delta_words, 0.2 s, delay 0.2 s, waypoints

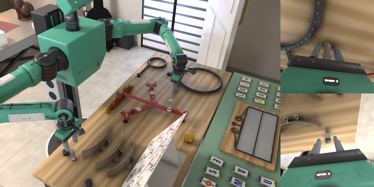R -284 900 761, -1 100 0, -48 0 -88, 44. L 261 989 1320, 0 100 0, -47 0 -88, 44. Base. Camera 1006, 2 62 78, 100 -3 0

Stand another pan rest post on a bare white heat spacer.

R left 1 down 17 away 1 tipaway 0 L right 0 tipaway 0 B500499500
